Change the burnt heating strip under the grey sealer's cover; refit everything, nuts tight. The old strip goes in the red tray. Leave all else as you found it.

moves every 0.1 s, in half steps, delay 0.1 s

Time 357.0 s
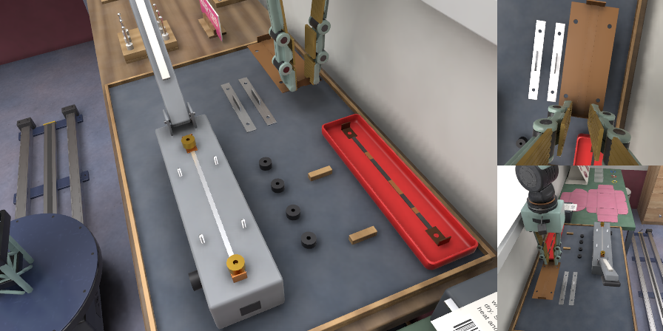C546 R510590388501600499594500534027e436415389

R518460440
R526484416
R530496400
R532502391
R532502391
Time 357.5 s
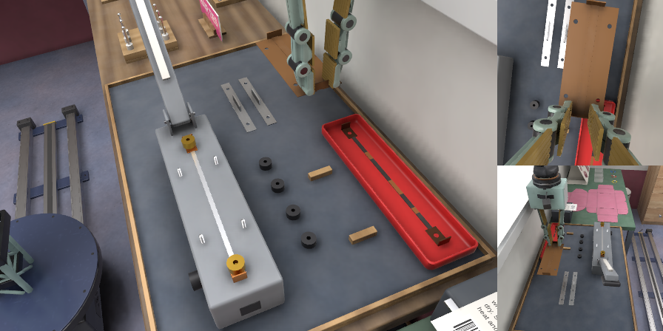C546 R516582369499600501594501534027e433413379

R530500391
R523502390
R502500391
R481500395
R452500405
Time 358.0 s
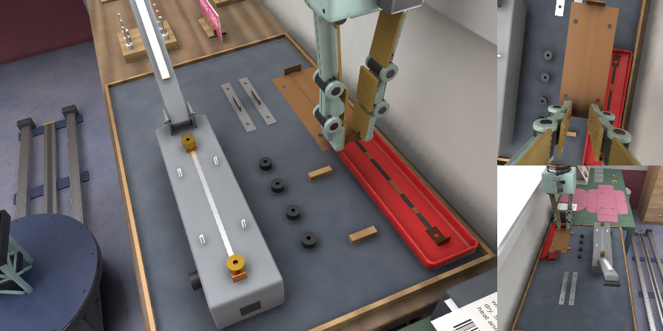C546 R520582340499600501594501534027e435419361

R430500419
R413498433
R405498443
R402500447
R404500450
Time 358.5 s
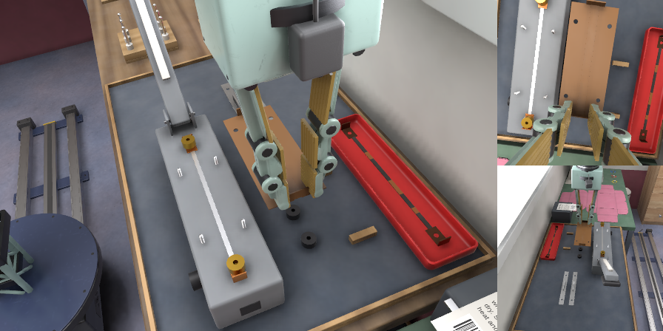C546 R500582321501600500594499534027e425411349

R420498457
R435500467
R460510480
R479518489
R493520497
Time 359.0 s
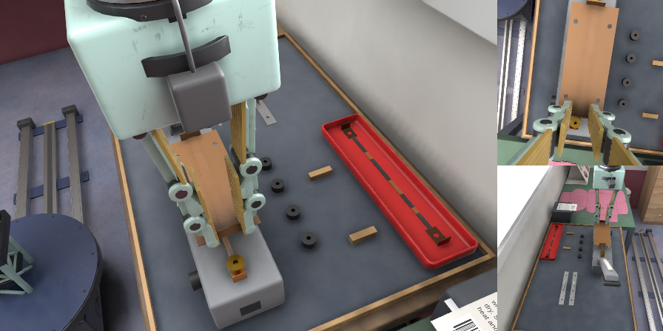C546 R483583311501600500594499534027e416405341

R498518501
hold
hold
hold
R500500500
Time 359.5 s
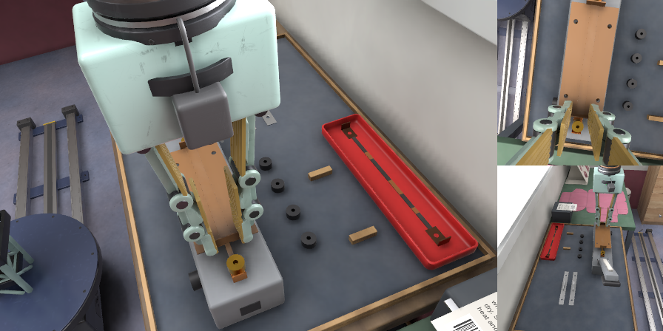C546 R482586311500600500594501534027e418407341

hold
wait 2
R500504500
R500510500
R500514500
R500512500
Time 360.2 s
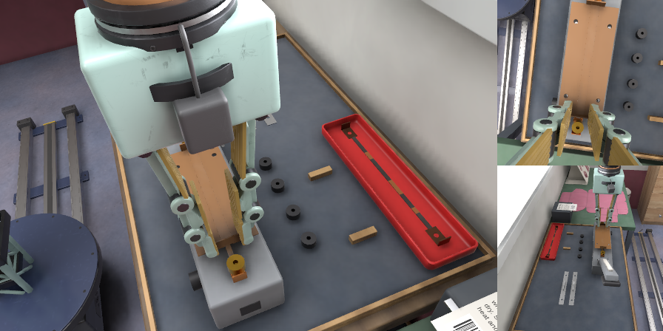C546 R482588311499600500594501534027e419408340

R500510500
R500510500
R500512500
R500510500
hold
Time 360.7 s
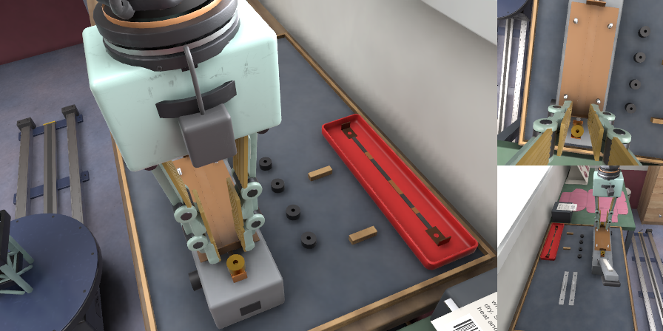C546 R482591311499600500594501534027e420410340

hold
R500500500
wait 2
R500500500502500499515
hold
R500500500500500500500
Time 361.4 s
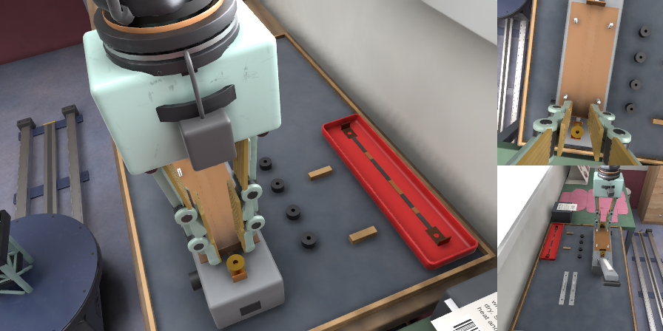C546 R482591311500600500594500534028e420410339

hold
hold
hold
R500484500
R500468500500500500476
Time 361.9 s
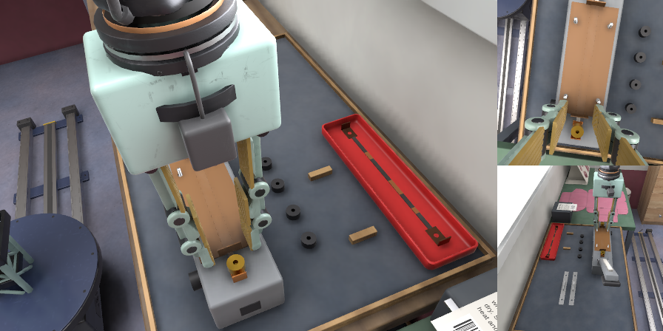C546 R482591311500600500594500534042e420410339

R505458504
R515466510
R536482525
R554494540
R571500555
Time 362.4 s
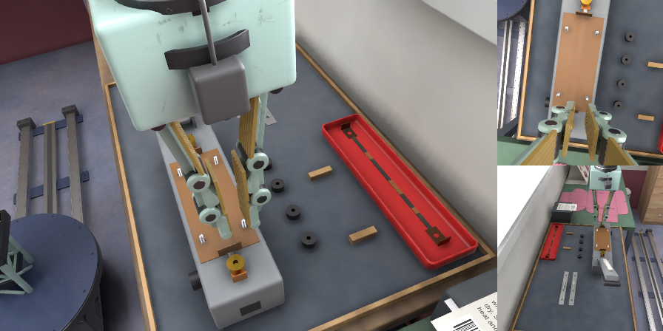C546 R488583315500600500594500534018e418406343

R573502566
R559502581
R535500593
R504498603
R481500603
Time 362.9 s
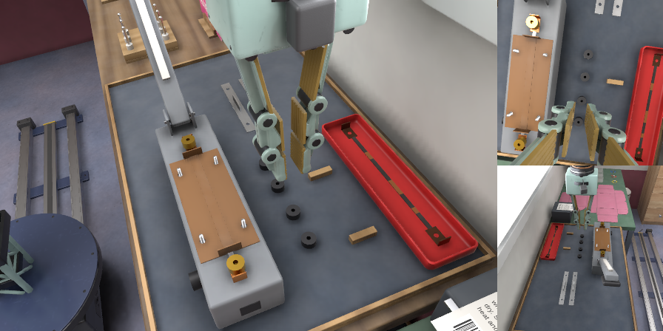C546 R502583335499600499594501534018e427411355

R469500603
R463498602
R462500603
R463500602
R463500602
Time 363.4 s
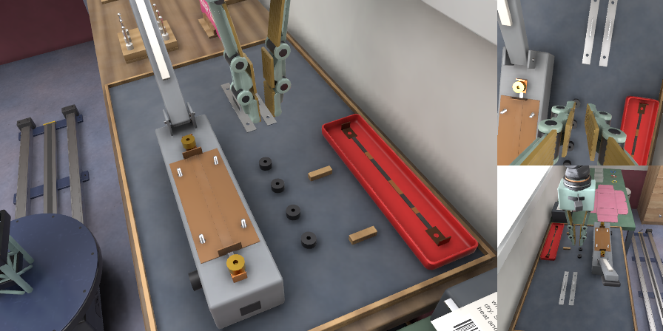C546 R494583363501600499594500534018e424404372

R463500602
R463498602
R464502599
R469510584
R475522567
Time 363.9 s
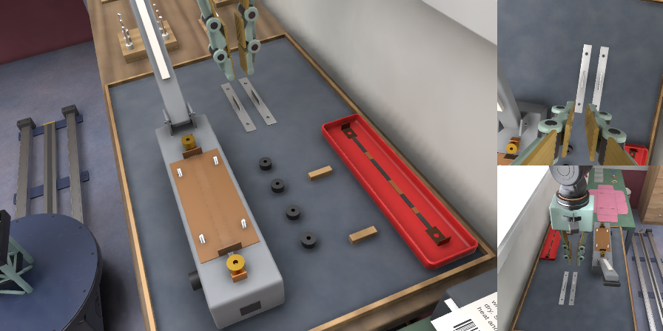C546 R484583389501600498594500534018e421399389

R484544543
R492562521
R499562505503502501500
R498548501
R500532500
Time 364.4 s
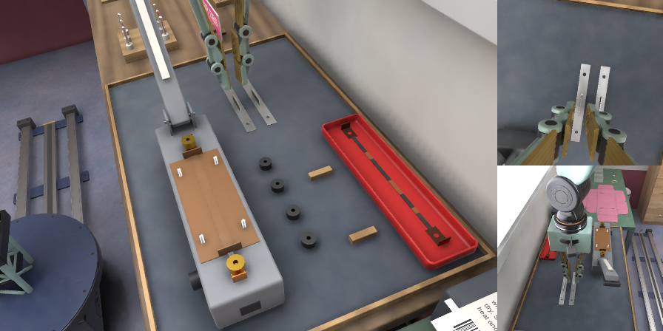C546 R481596397500600499594501533018e427406395

R500522500
R500512500
hold
hold
hold
hold
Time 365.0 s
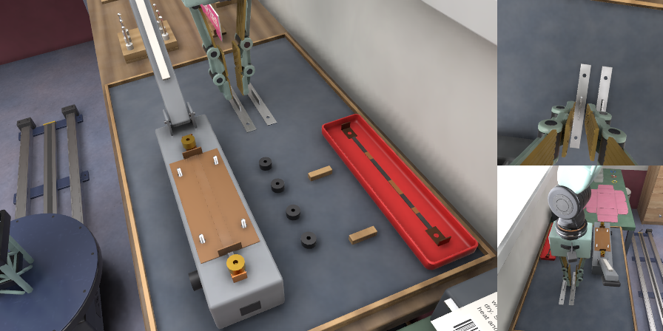C546 R481600397500600500594500533018e430409395

R500514500
R500528500
R500534500
R499526498
R500514500
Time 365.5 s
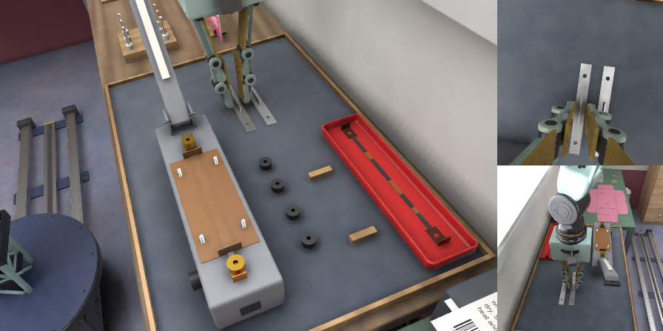C546 R481605397500600500594500533018e433412395

hold
R500498500
R500498500500500500482
R500500500
hold
hold
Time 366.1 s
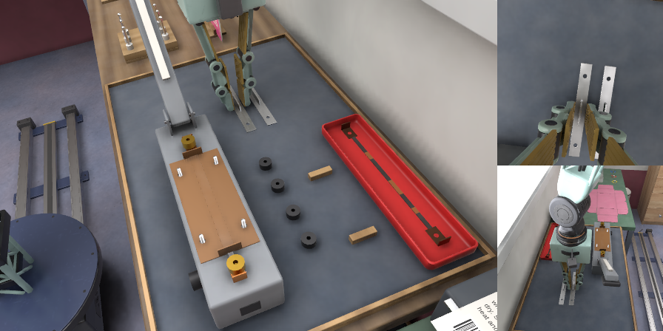C546 R481606397500600500594500533017e434414395

hold
hold
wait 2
R500486500
R500470500
R500448500
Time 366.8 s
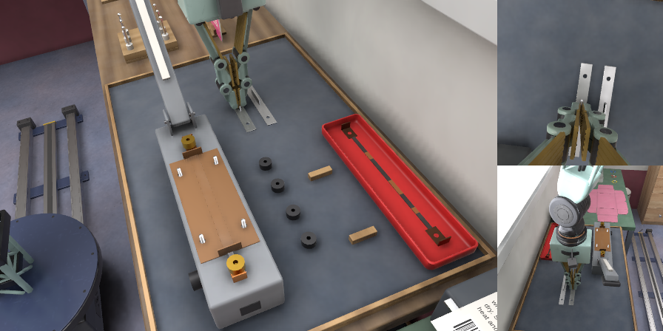C546 R482606397500600500594500533002e434413395

R500436500
R500420496
R503416489
R512434469
R520458448
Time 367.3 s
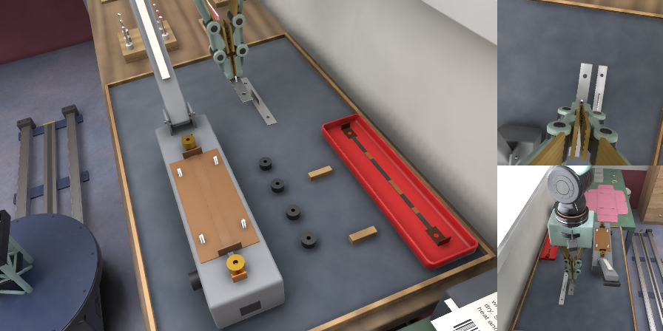C546 R482588396501600500594499533002e422401394

R528482422
R532494406
R537500398
R536502397
R531500397
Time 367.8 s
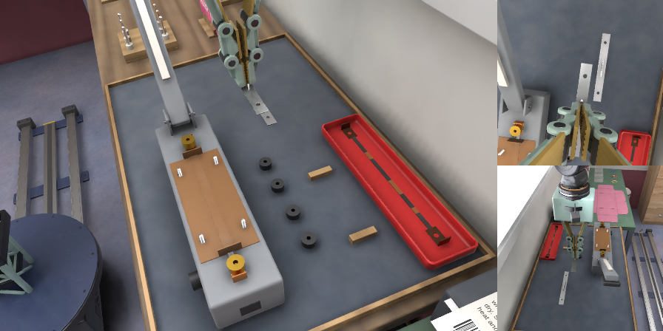C546 R489582376499600501594500533002e422401380

R528502396
R512500397
R492502397
R463500403
R438500416
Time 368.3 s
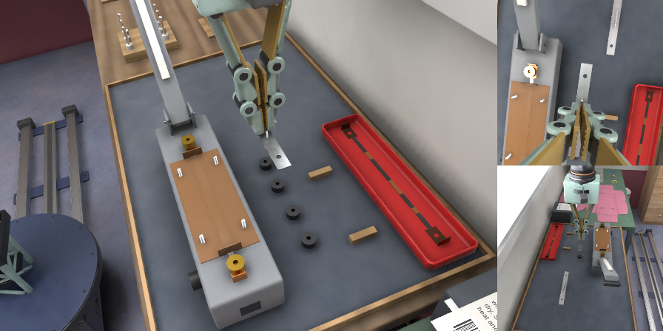C546 R493582349499600501594500533002e423404364

R421500431
R418500442
R428498455
R443500467
R464510480
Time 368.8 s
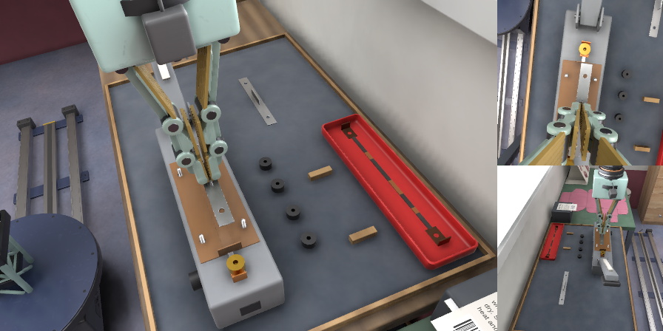C546 R475582331502600501594498533002e413398352

R480518491
R493522497
R498516501
R501510502
hold
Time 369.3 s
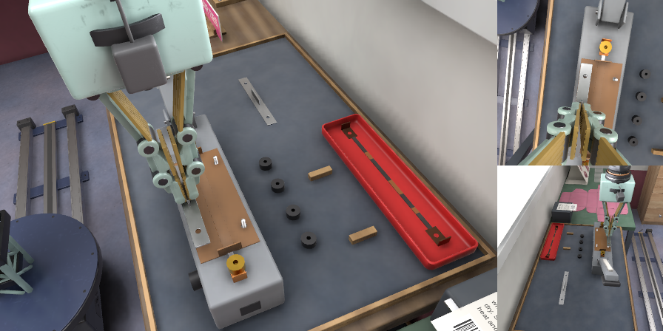C546 R470586328500600500594500533002e414399349

hold
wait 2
R500502500
R499506498
R499510498
R500510500
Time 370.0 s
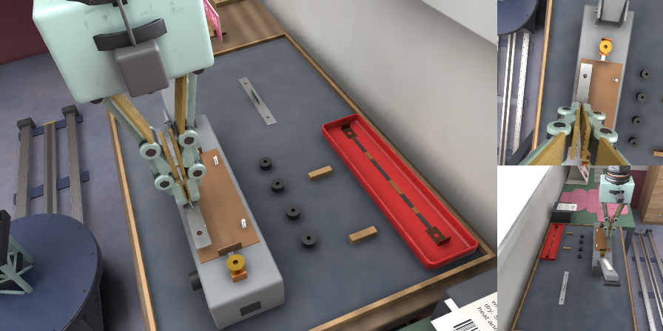C546 R470587328500600500594500533002e414400349

R500510500
R500510500
R500510500
R500508500
R500506500
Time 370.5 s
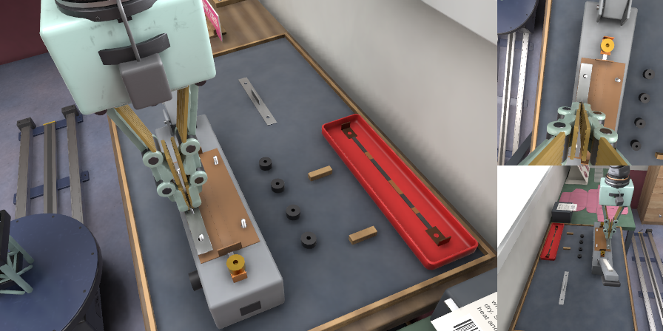C546 R469590328500600500594500533002e416402348

R500504500
hold
hold
R500500500500498500512
hold
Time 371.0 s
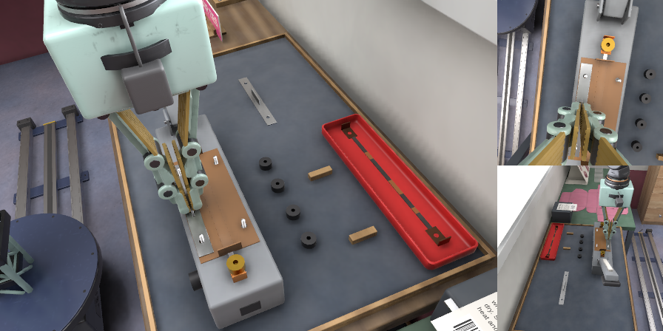C546 R469591328500600500594500533002e417403348

R500500500500500500500
hold
hold
hold
R500482500
R501466502
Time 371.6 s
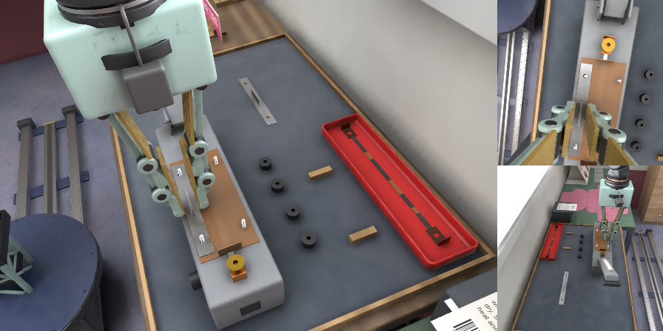C546 R469590328500600500594500534018e417403348

R508460505
R520470509
R541484522
R564494536
R581502549
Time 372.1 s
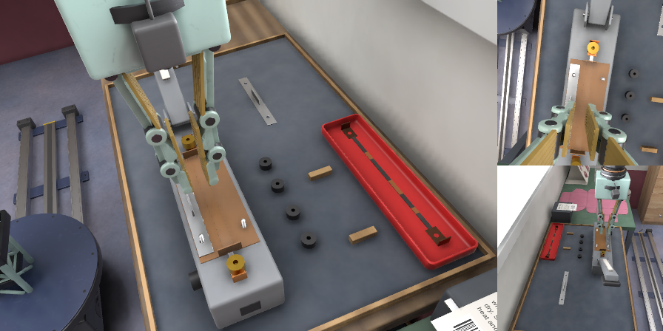C546 R475583331500600500594500534018e414399352

R590502556
R591502562
R585502570
R565502584
R543500598
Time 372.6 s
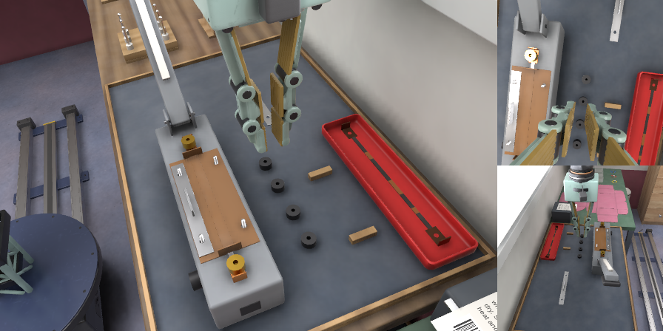C546 R498583347498600499594502534018e425407362

R515500606
R490500607
R474500607
R466500607
R464500606
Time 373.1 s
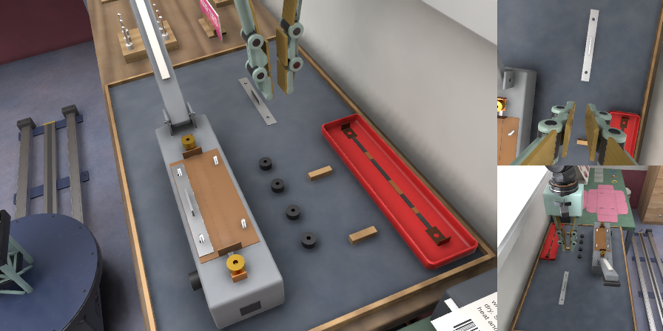C546 R499583372500600499594501534018e427406380

R464500603
R471508590
R475518574
R482542548
R491562524
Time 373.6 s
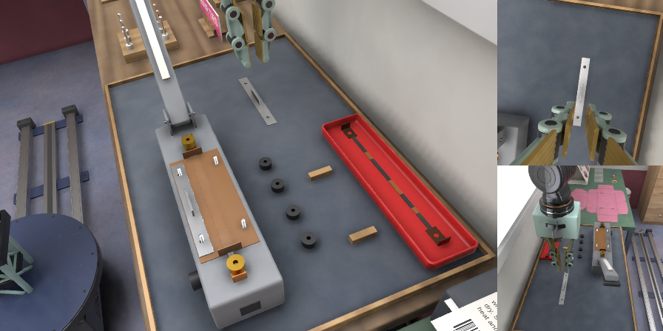C546 R491586398500600498594500534018e424403395

R496566509
R497552502
R499534498
R501522497
R500510500
